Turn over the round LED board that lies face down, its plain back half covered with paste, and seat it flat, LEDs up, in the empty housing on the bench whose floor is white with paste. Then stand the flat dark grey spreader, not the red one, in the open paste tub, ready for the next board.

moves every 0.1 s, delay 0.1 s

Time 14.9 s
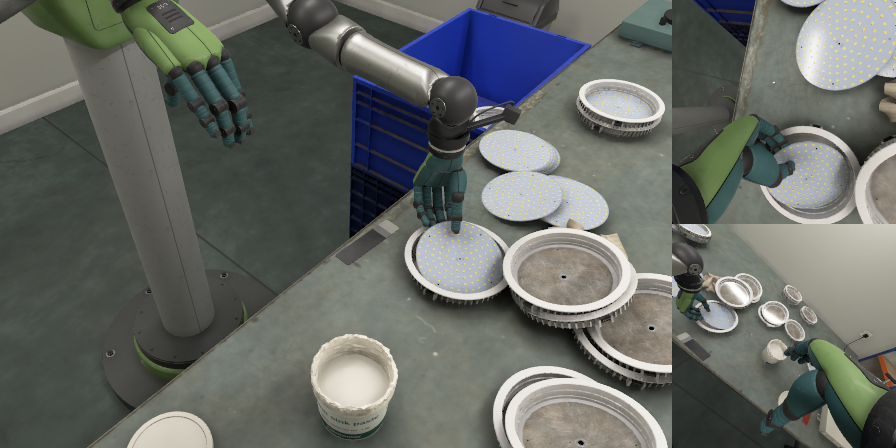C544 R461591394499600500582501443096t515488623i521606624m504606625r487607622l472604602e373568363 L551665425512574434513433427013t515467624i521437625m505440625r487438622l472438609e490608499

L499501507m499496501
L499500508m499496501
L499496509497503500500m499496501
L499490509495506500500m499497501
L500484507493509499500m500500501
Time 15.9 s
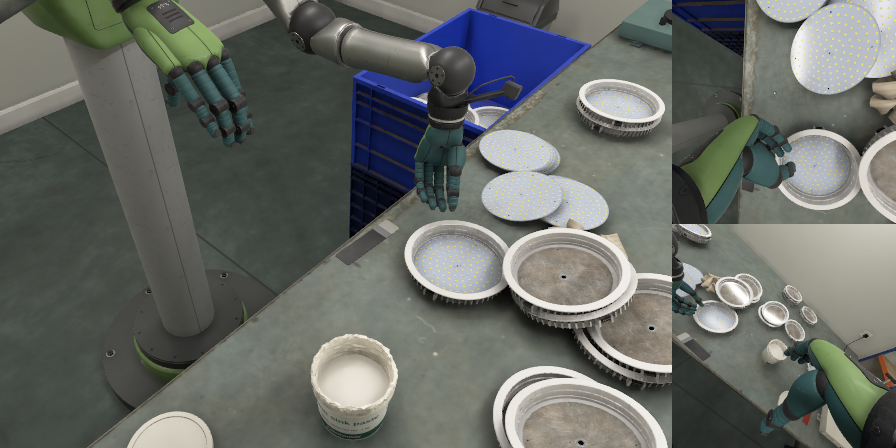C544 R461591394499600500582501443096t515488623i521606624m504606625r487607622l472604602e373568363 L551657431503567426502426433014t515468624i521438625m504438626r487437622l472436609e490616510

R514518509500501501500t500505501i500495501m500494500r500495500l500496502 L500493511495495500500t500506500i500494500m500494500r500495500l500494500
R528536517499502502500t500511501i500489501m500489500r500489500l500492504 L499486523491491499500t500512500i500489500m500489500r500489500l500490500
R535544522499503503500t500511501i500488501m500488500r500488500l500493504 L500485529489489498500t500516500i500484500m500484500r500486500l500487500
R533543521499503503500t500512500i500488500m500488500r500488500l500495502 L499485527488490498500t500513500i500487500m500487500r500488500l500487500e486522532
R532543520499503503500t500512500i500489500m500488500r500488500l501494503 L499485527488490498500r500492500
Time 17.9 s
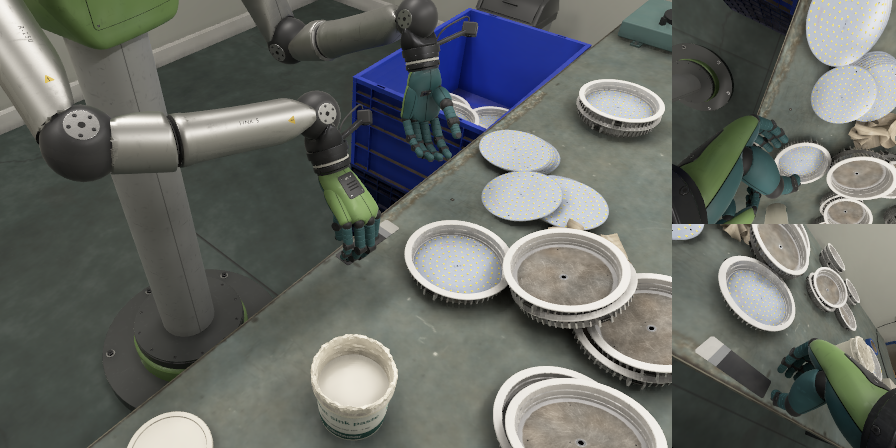C544 R505667416483599498571511431027t515526624i521568626m504568625r488569622l472571609e421601394 L551642454532538413513407465052t515487624i521420625m504419626r487419622l472418609e476633533

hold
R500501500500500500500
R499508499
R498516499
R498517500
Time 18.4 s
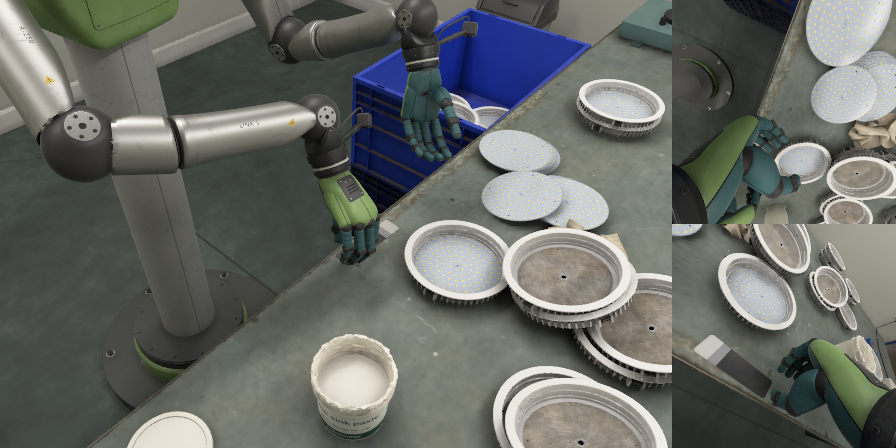C544 R505670416483598497571510430028t515526624i521568626m504568625r488569622l472571609e421602394 L551642454532538413513407465052t515487624i521420625m504419626r487419622l472418609e476633533

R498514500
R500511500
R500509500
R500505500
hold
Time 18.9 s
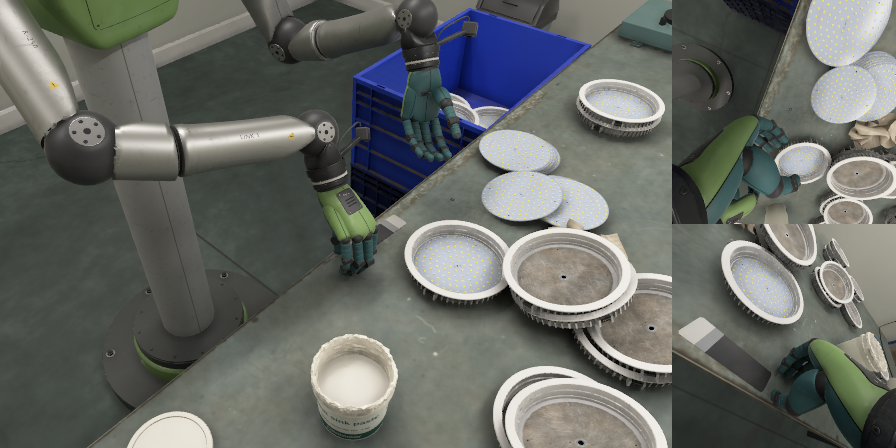C544 R505675416483599497571510430027t515526624i521567625m504568625r488569622l472571609e421605396 L551642454532538413513407465052t515487624i521420625m504419626r487419622l472418609e476633533

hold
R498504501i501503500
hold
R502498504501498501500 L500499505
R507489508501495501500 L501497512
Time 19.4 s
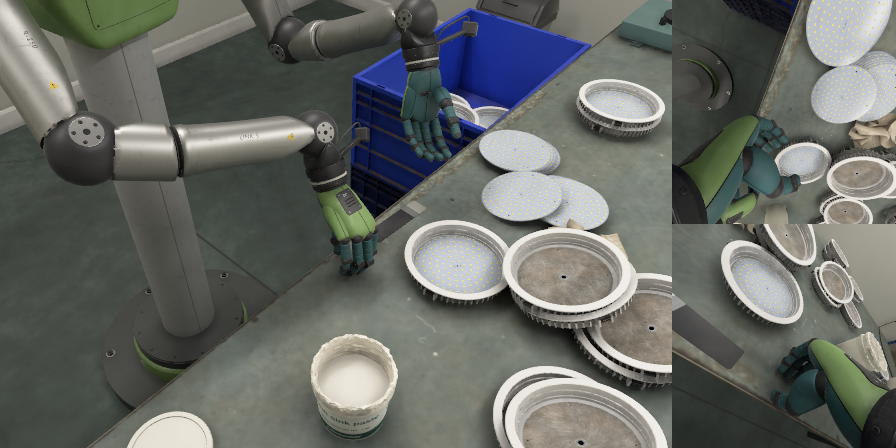C544 R505676416483599497571510431027t515526624i521568625m504568625r488569622l472571609e420605396 L551642455532538413513407465052t515487624i521420625m504419626r487419622l472418609e476633533

R515485515500491500500i500501501 L502496517
R521491521500488500500i500499500e517492510 L502496518
R523499523500488500500 L502496519
R520504519500490500500 L502495519
R513508512500493500500 L501495518
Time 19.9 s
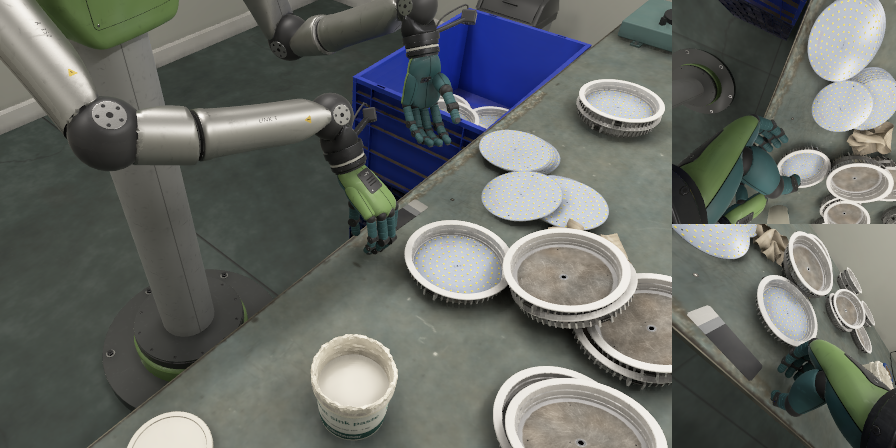C544 R514672425483598494583511445028t515526624i521568625m504568625r488569622l472571609e427602401 L552640464532538413513407465052t515487624i521420625m504419626r487419622l472418609e475634538

R506511504 L501495518
R501509501 L502495519
R500505500 L502496518
L502497513e501499512
L501499506
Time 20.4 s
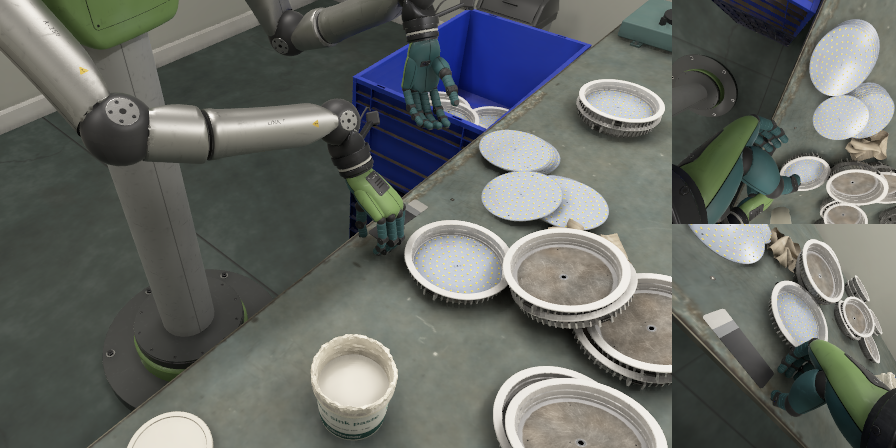C544 R517675427484598494585511448027t515526624i521567625m504568625r488569622l472571609e429603405 L553638474532538413513407465052t515487624i521420625m504419626r487419622l472418609e475634544

R499501500i500501501
hold
Ri499502501
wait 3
Ri500502500
hold
R502501502i501503500
R506501508
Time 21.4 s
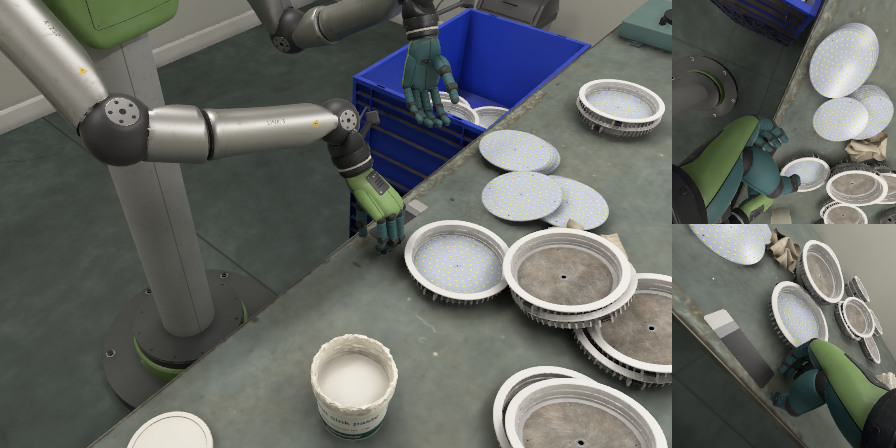C544 R517675427484599494585510448027t515526624i520568625m504568625r488569622l472571609e429603405 L553638475532538413513407465052t515487624i521420625m504419626r487419622l472418609e475634546

R505500512i501503501 L500500500
R497501512
R490501510
R488502510i500499500
R489502510e497501497
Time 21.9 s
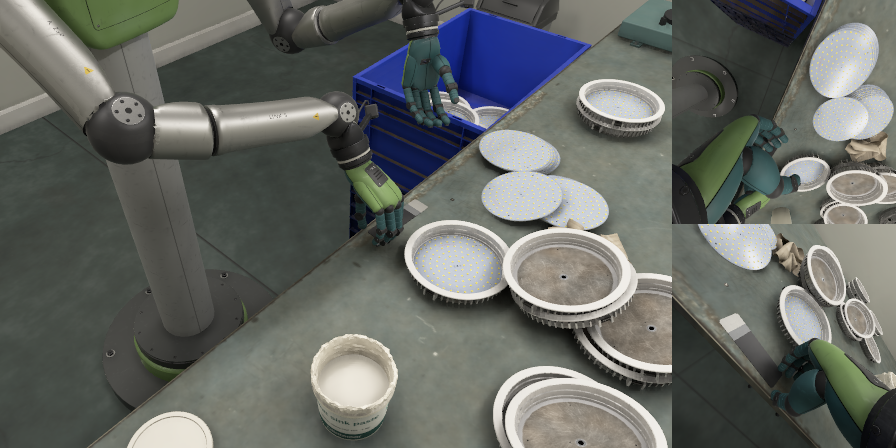C544 R516675433484599494585510448029t515526624i521571626m504568625r488569622l472571609e430604407 L553638474532538413513407465052t515487624i521420625m504419626r487419622l472418609e475634546

R489502510i500497500
R489502511
R490502512i500497500
R492497510500500500500i500497499
R495489506499499498500
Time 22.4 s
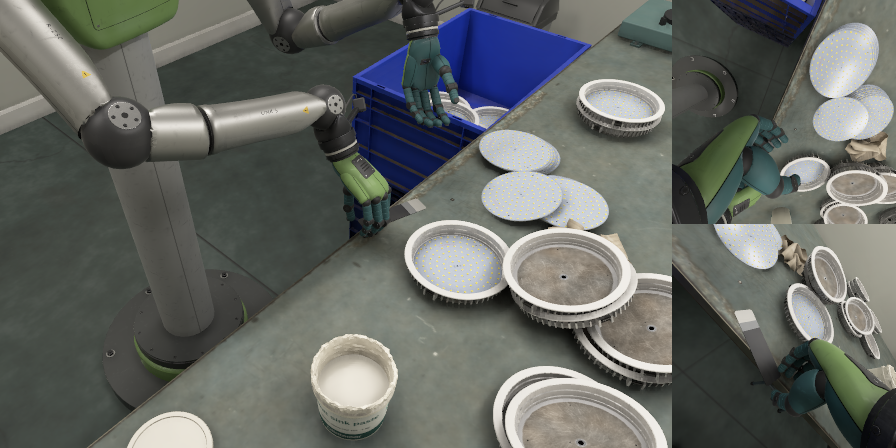C544 R511675439484599494585510448028t515526624i521569626m504568625r488569622l472571609e429606406 L553638474532538413513407465052t515487624i521420625m504419626r487419622l472418609e475634546

R497486502498498493500
R495489503496495485500i500501500
R492495506494493479500e481506485
R491500508494493477500
R491503508494493476500
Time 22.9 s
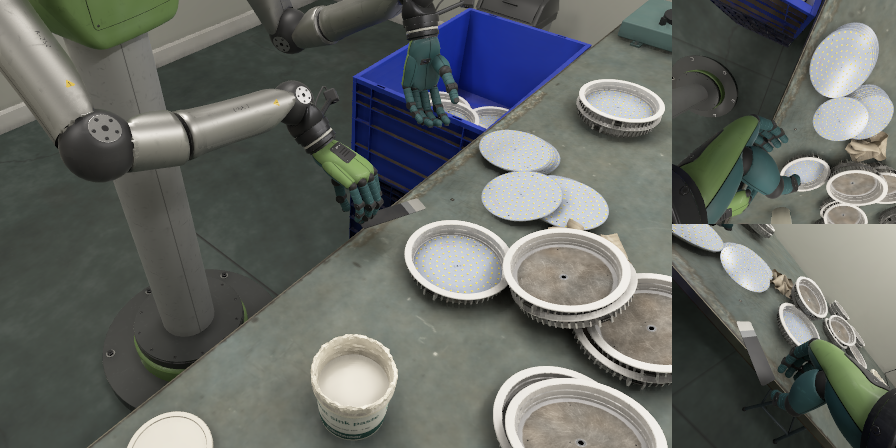C544 R509670441510599486588485455028t515526624i521568625m504568625r488569622l472571609e423607401 L553638474532538413513407465052t515487624i521420625m504419626r487419622l472418609e475634546

R491504508493492475500
R492505507493492474500e479515498
R493507506494492475500e482514501
R494509504493492475500e484515505
R495511502493493475500e488516509
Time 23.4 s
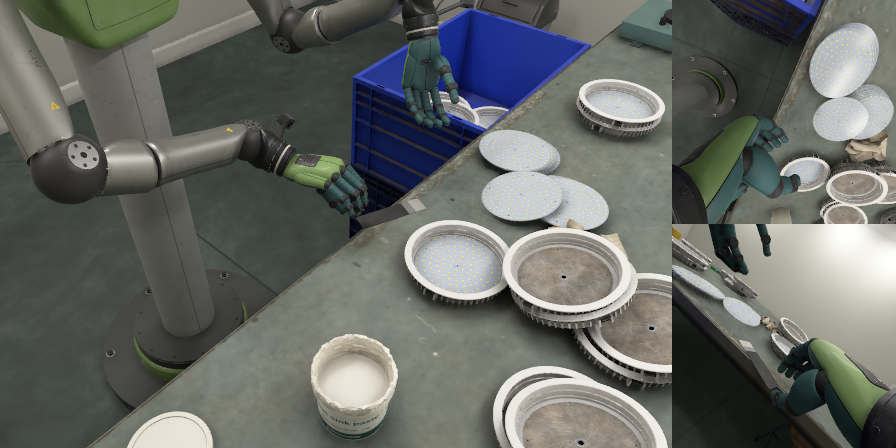C544 R506672444555581480576442472028t515526624i521568625m504569625r488569622l472571609e412615399 L553638474532538413513407465052t515487624i521420625m504419626r487419622l472418609e475634546

R497514501493492475500e493515514
R499515500494492475500e498515518
R501514499494493476500e504514523
R506512499494493479500
R512508498496495484500
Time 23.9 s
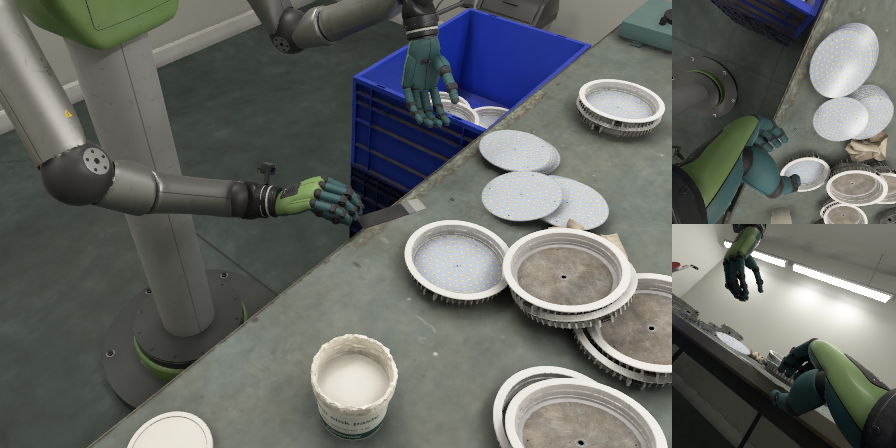C544 R507677444587545482544411490028t515526624i521568625m504569625r488569622l472571609e409623407 L553638474532538413513407465052t515487624i521420625m504419626r487419622l472418609e475634546

R516504497498497490500
R514501498499498495500
hold
hold
hold
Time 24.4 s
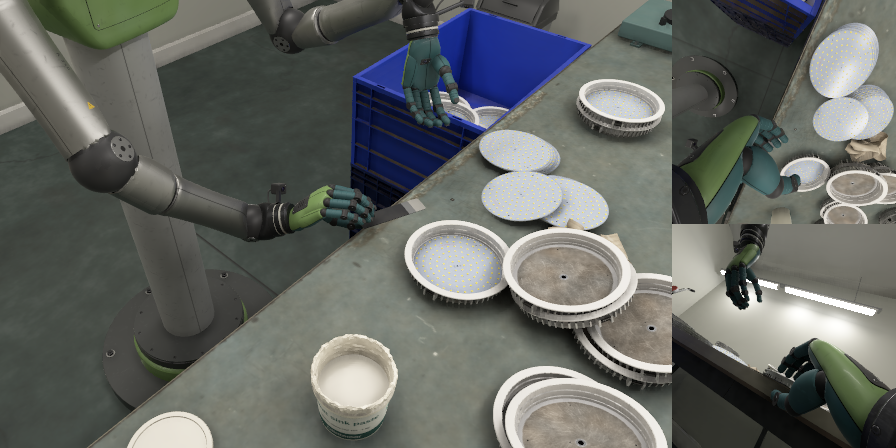C544 R513678444593533485532405494028t515526624i521568625m504569625r488569622l472571609e414625417 L553638474532538413513407465052t515487624i521420625m504419626r487419622l472418609e475634546

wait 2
R500500499t500503500i500498500m500497500r500497500l500497500
Rt500505500i500496500m500495500r500495500l500495500
Rt500505500i500496500m500495500r500495500l500495500
Rt500504500i500496500m500495500r500495500l500494500
Rt500504500i500496500m500495500r500495500l500494500
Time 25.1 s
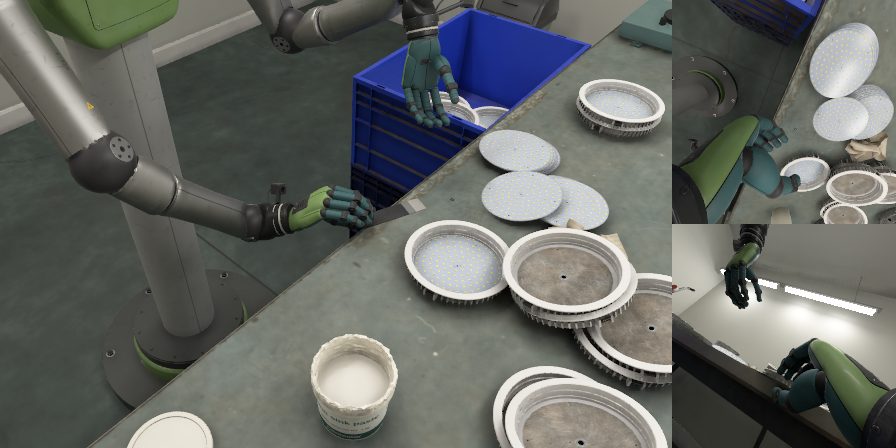C544 R513678444593533485532406494019t515530624i521564625m504563625r488564622l472566610e414625417 L553638474532538413513407465052t515487624i521420625m504419626r487419622l472418609e475634546

Rt500504500i500495500m500495500r500495500l500494500
Rt500504500i500495500m500495500r500494500l500494500
Rt500504500i500495500m500495500r500494500l500494500
Rt499505500i500495500m500495500r500494500l501494500
Rt499505500i500495500m500495500r500495500
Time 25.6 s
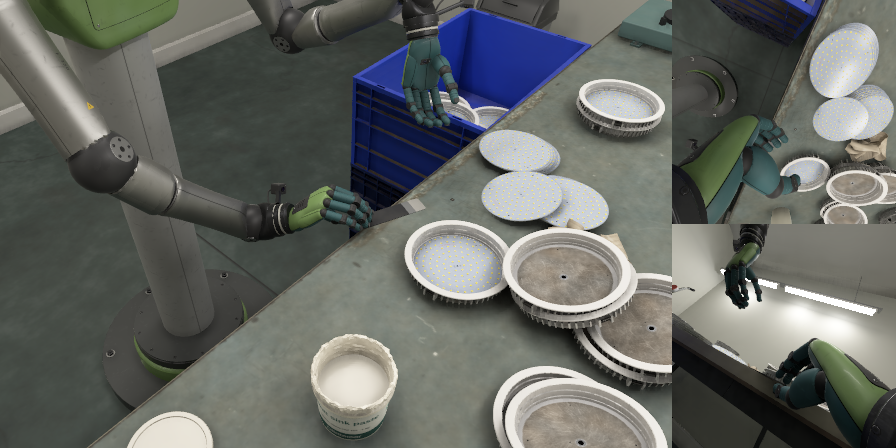C544 R513678444593533485532406494005t516536625i521557625m504556626r488555622l472556610e414625417 L553638474532538413513407465052t515487624i521420625m504419626r487419622l472418609e475634546

Rt500505500i500495500m500496500
R500498500t501507498i500496499m500498499r500496500l500497500
R500486500t503524489i499489494m500494496
R500473500t505537479i498481490m501490494
R500466499t506539476i498478488m501489494r501494497
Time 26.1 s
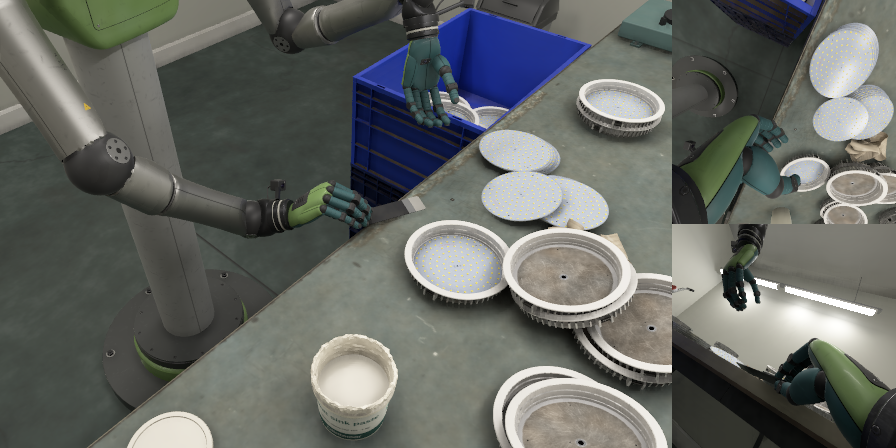C544 R513674444593533485533406494000t516542624i521554625m504552625r487550622l472551610e414624414 L553638474532538413513407465052t515487624i521420625m504419626r487419622l472418609e475634546

R499465498499500500500t505537477i498476487m501488493r502492496l500499500
R499462492498500501500e497480469
R497461485497500503500t504535478i498475487r501494497e495475465
R495460475496500505500m502489494r500496498e489470460
R493461468495499506500e484467458
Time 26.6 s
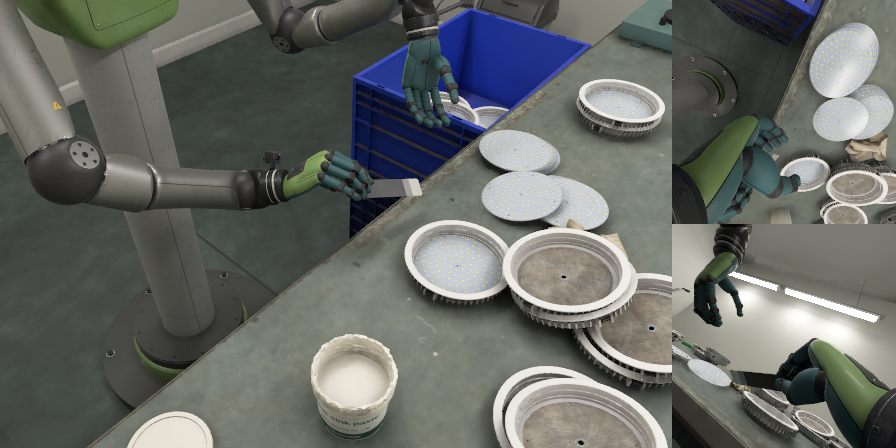C544 R512654439592536483536407497000t516544623i520555625m503551624r488547621l472550610e411614398 L553638474532538413513407465052t515487624i521420625m504419626r487419622l472418609e475634546

R492461464494499507500e481463459
R492462464494500507500i499473486r501496498e479462463
R492463463494500507500e478461467
R491466461493500508500e476460470
R491471459493500509500t503534479e474461474
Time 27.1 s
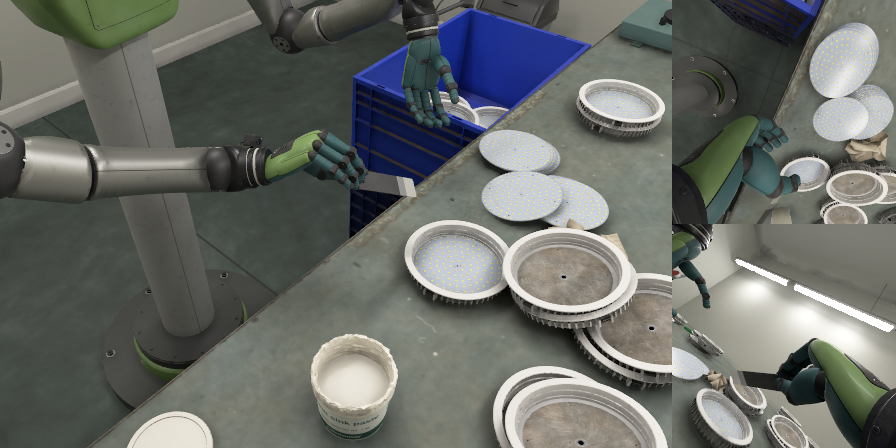C544 R507634419586546479549413508000t517544623i520555626m505551625r488547621l472550610e401595377 L553638474532538413513407465052t515487624i521420625m504419626r487419622l472418609e475634546

R491475457493500509500e472463478
R490480456493500509500e472465482
R490484456492499509500e473468486
R490488455492500509500e474471489
R490493455493500510500e477475492
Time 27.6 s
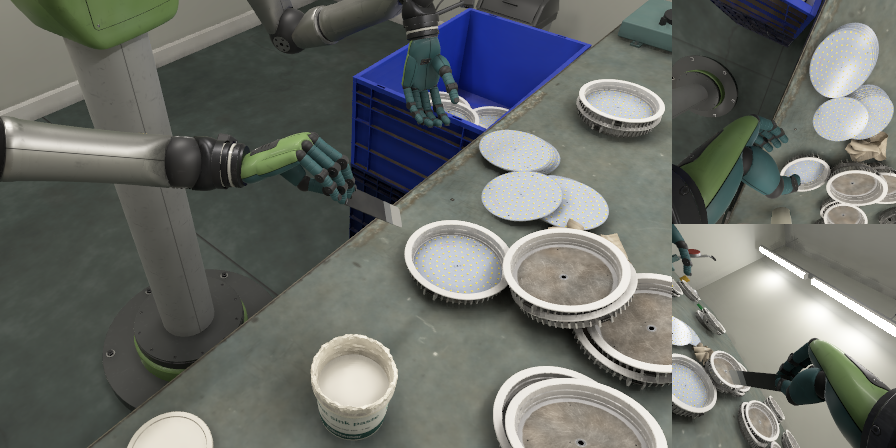C544 R502623395577557472563425520000t517544623i520555626m505551625r488547621l472550610e386575366 L553638474532538413513407465052t515487624i521420625m504419626r487419622l472418609e475634546

R491495455493500510500t502534479i499473485e479478494
R491496455492500510500e481480496
R490496456492500509500e483482497
R490496455492500509500e485483498
R490496455492500510500
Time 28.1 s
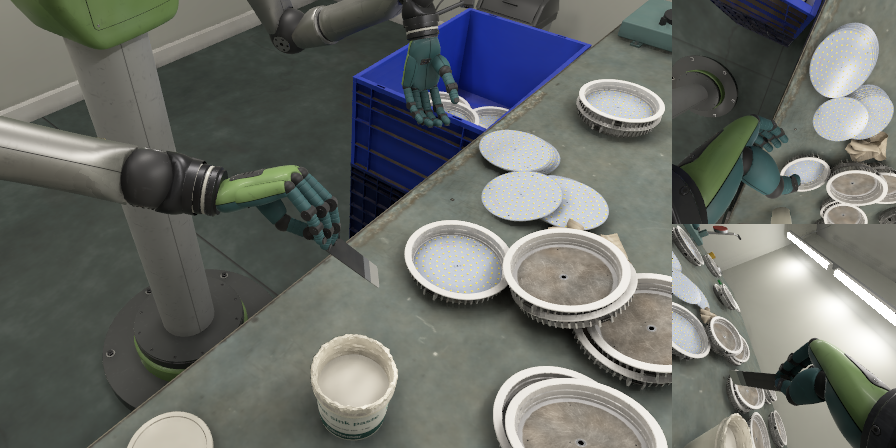C544 R496621370566565463575441529000t517544623i521555626m505551625r488547621l472550610e375563363 L553638474532538413513407465052t515487624i521420625m504419626r487419622l472418609e475634546

R490496456492500510500
R491496456493500509500t501534479
R491496459493501509500
R494497474
R498499492499500502500
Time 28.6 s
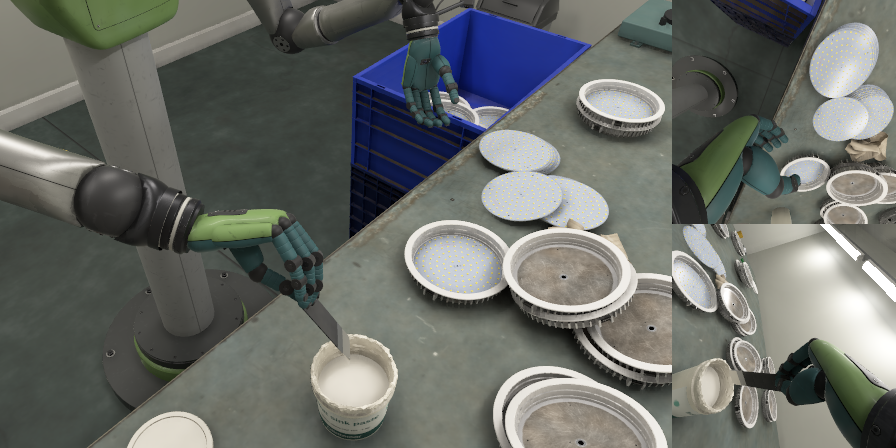C544 R491619347554570453584459536000t516544623i521555626m505551625r488547621l472550610e370557362 L553638474532538413513407465052t515487624i521420625m504419626r487419622l472418609e475634546

R500501499
hold
R501502501499500501500t500533480i498472485
R503515504497500507500
R506527505495500512500
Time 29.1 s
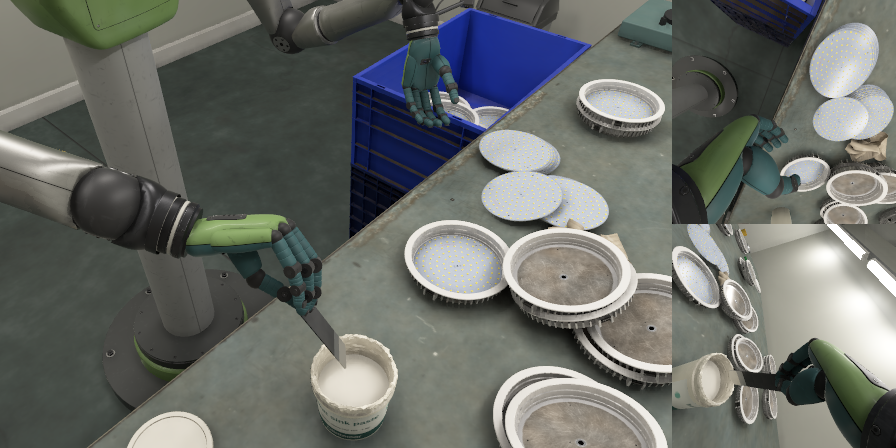C544 R491621346553571453585461537000t516544623i521555626m505551625r488547621l472550610e370556362 L553638474532538413513407465052t515487624i521420625m504419626r487419622l472418609e475634546

R506532503495500511500
R503532502497501508500e522505502
R502532502498501505500
R504529502
R503527501
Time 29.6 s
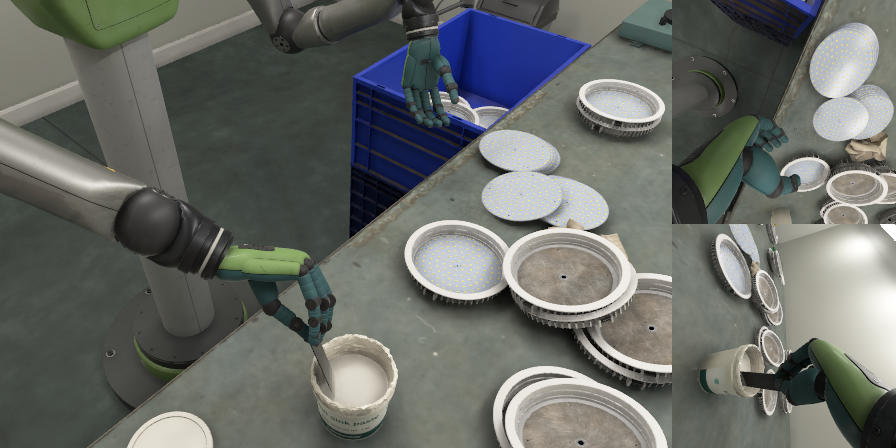C544 R493638348541575448590478538000t516544623i521555626m505551625r488547621l472550610e383554363 L553638474532538413513407465052t515487624i521420625m504419626r487419622l472418609e475634546

R502525500
R502520500
R502514501
R501507501
hold
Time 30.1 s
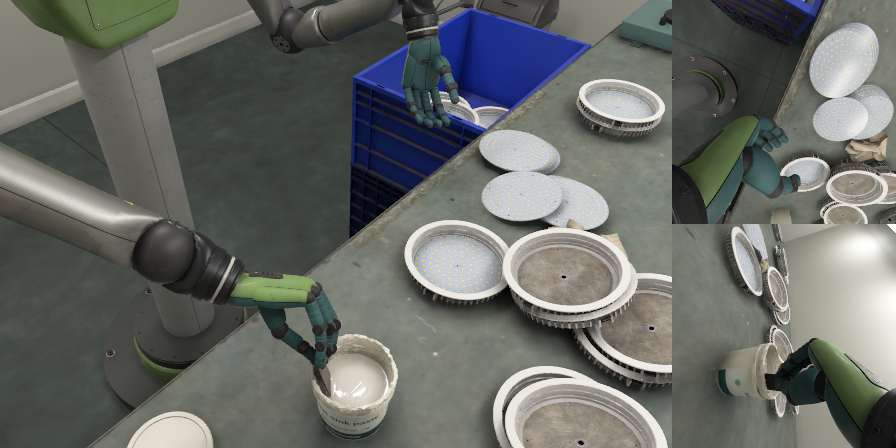C544 R494649348541575448590478538000t516544623i521555626m505551625r488547621l472550610e385565364 L553638474532538413513407465052t515487624i521420625m504419626r487419622l472418609e475634546

R500500500t499533480m500489494
hold
hold
hold
hold
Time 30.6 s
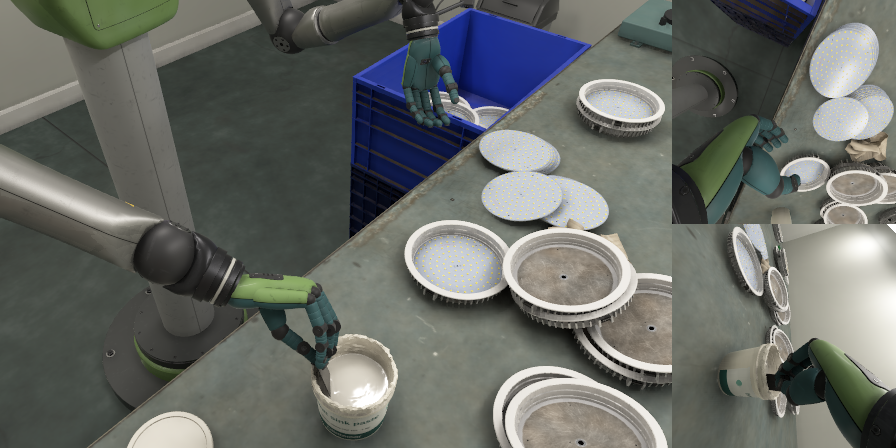C544 R494649348541575448590478538000t516544623i521555626m504551625r488547621l472550610e385566364 L553638474532538413513407465052t515487624i521420625m504419626r487419622l472418609e475634546

hold
Rt498524488i498480490m501493496r501497499
Rt499507497i499494498m500498499r500499500
Rt500499500i500501500m500501500r500501500l500501500
Rt500499500i500502500m500501500r500501499l500502500
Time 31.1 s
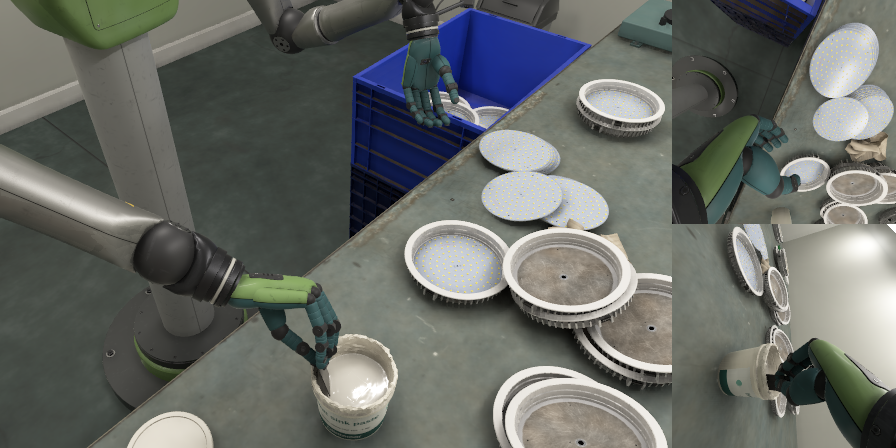C544 R494649348541575448590478538000t516542623i521555626m504552625r487548622l472550610e385566364 L553638474532538413513407465052t515487624i521420625m504419626r487419622l472418609e475634546

Rt500499500i500502500m500502500r500502500l500503500
Rt500499500i500502500m500502500r500503500l500503500
Rt499494500i500505500m500508500r500508500l500506500
Rt499486500i500510499m500513500r500516500l500514500
Rt499482501i500514500m500514500r500519501l500519500
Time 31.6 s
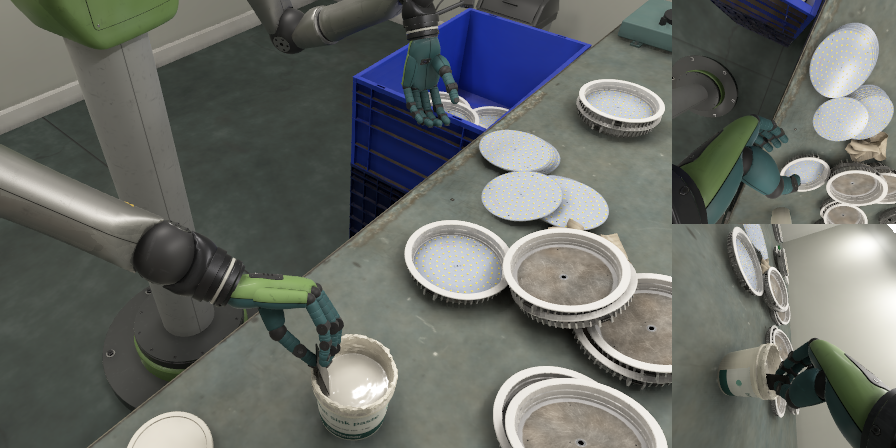C544 R494649348541575448590478538007t516538623i522561626m504558625r487554621l472556610e385566364 L553638474532538413513407465052t515487624i521420625m504419626r487419622l472418609e475634546

Rt499480501i500516500m500516500r500519500l500520500
Rt500485500i500513500m500515500l500513500
Rt500491500r500510500l500510499
Rr500506500
hold
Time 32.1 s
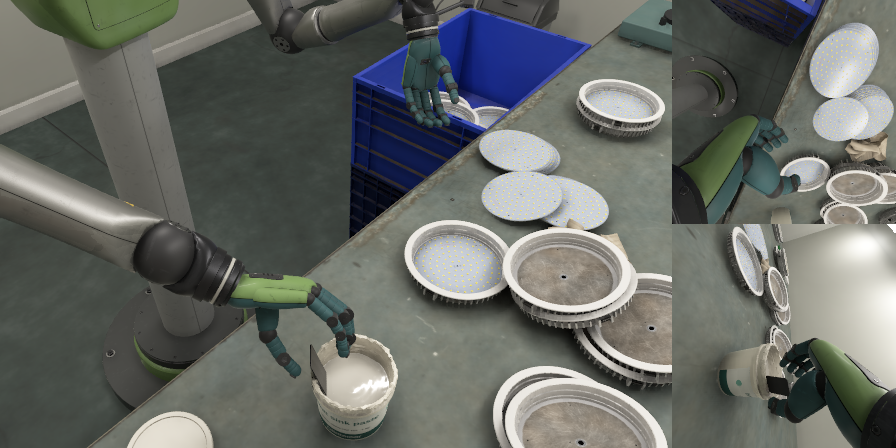C544 R494649348541575448590478538051t515514624i522580625m504580625r487578622l472581609e385566364 L553638474532538413513407465052t515487624i521420625m504419626r487419622l472418609e475634546

hold
hold
hold
hold
hold
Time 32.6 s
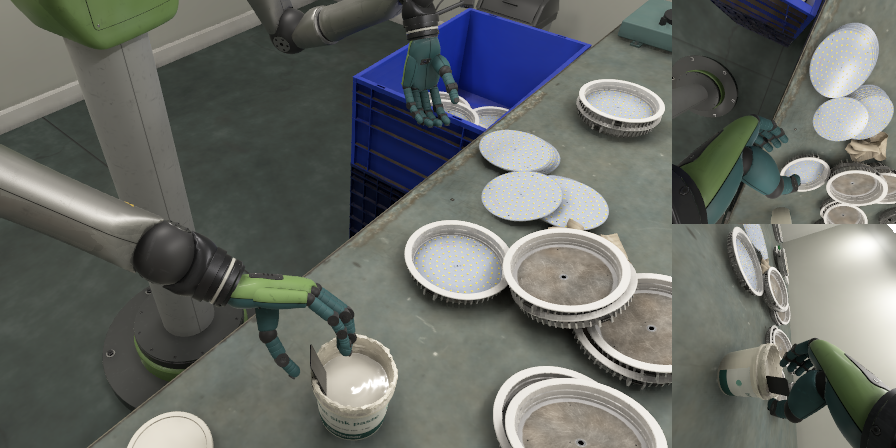C544 R494649348541575448590478538052t515513624i522580625m504581625r487581622l472583609e385566364 L553638474532538413513407465052t515487624i521420625m504419626r487419622l472418609e475634546

hold
hold
R498499500
R496496500
R495489500
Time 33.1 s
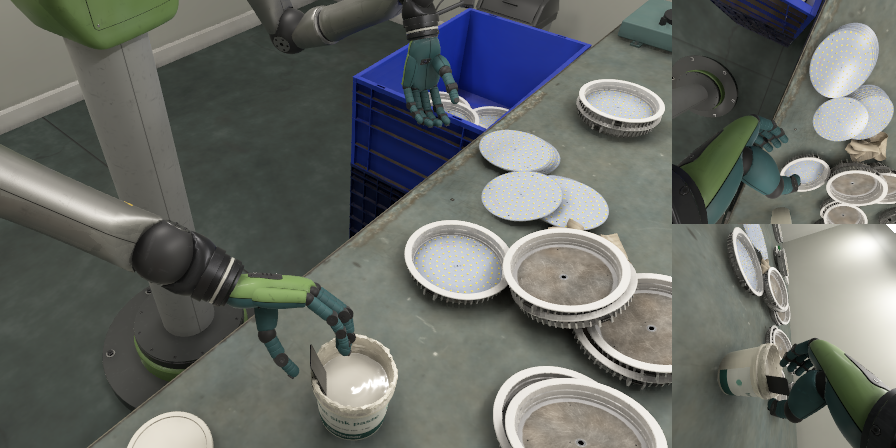C544 R493648348541575448590478538052t515513624i522580625m504581625r487581622l472583609e385566364 L553638474532538413513407465052t515487624i521420625m504419626r487419622l472418609e475634546

R494483500
R493479500e493479498
R492477502e492477498
R487476509e485478498
R480476516e477480498
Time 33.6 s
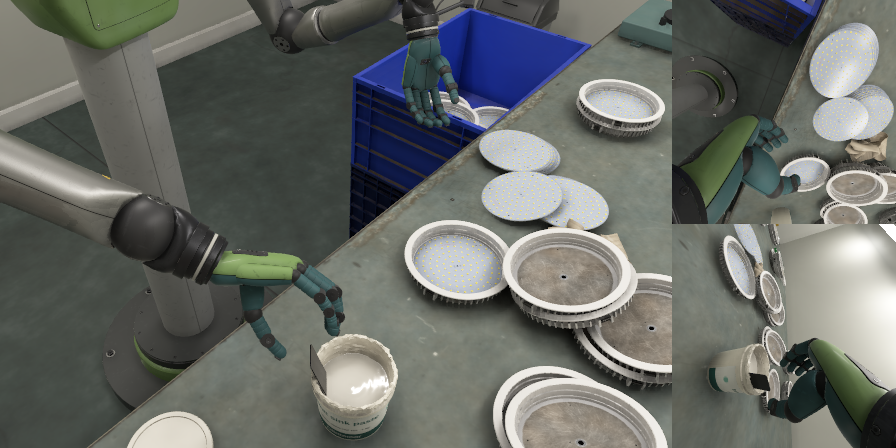C544 R490638349541575448590477538052t515513624i522580625m504581625r487581622l472583609e381557363 L553638474532538413513407465052t515487624i521420625m504419626r487419622l472418609e475634546

R476476522e471484499
R475477525e467490500
R473477527e465494501
R476479524e467497502
R486488514
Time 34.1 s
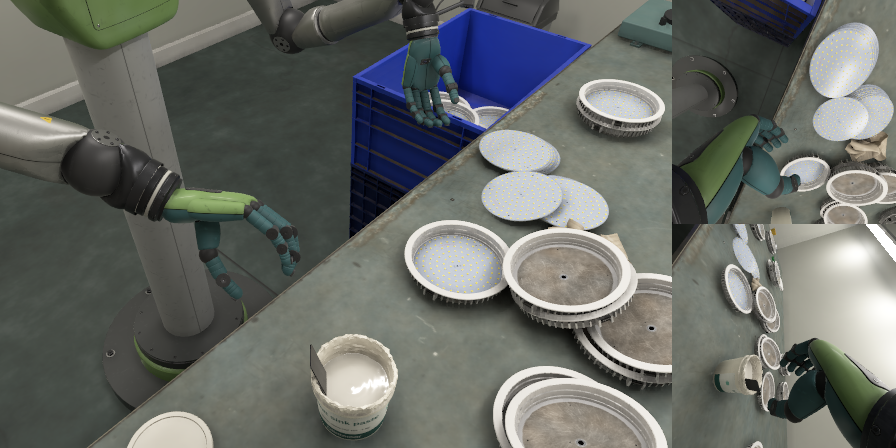C544 R476625362541575448590478538052t515513624i522580625m504581625r487581622l472583609e365550363 L553638474532537413513407465052t515487624i521420625m504419626r487419622l472418609e475634546

hold
hold
hold
hold
hold
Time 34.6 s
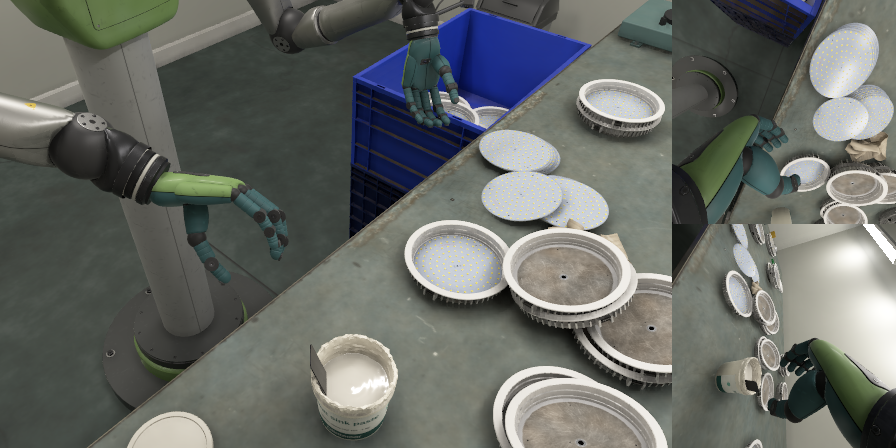C544 R474623364541575448590478538052t515513624i522580625m504581625r487581622l472583609e360550363 L553638474532538413513407465052t515487624i521420625m504419626r487419622l472418609e475634546

hold
hold
hold
hold
hold
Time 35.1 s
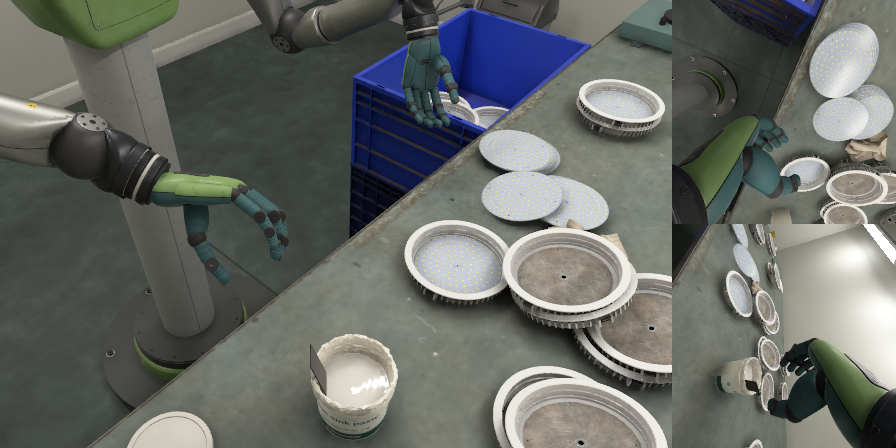C544 R474623364541575448590478538052t515513624i522580625m504581625r487581622l472583609e360550363 L553638474532538413513407465052t515487624i521420625m504419626r487419622l472418609e475634546

hold
hold
hold
hold
hold
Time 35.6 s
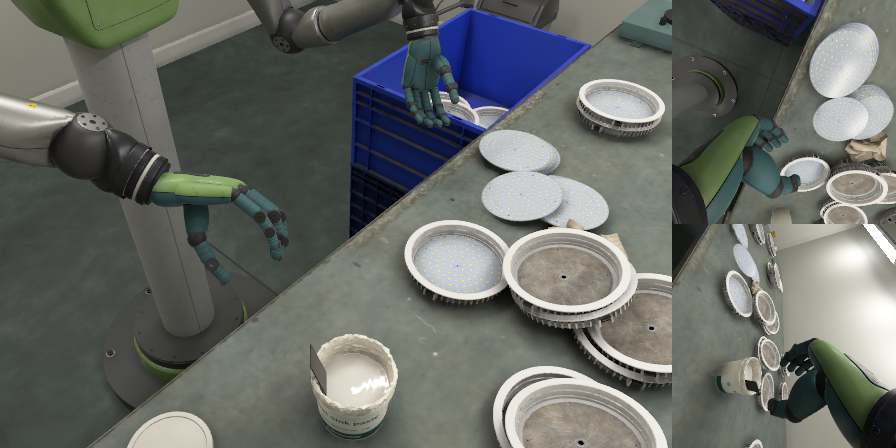C544 R474623364541575448590478538052t515513624i522580625m504581625r487581622l472583609e360550363 L553638474532538413513407465052t515487624i521420625m504419626r487419622l472418609e475634546

done
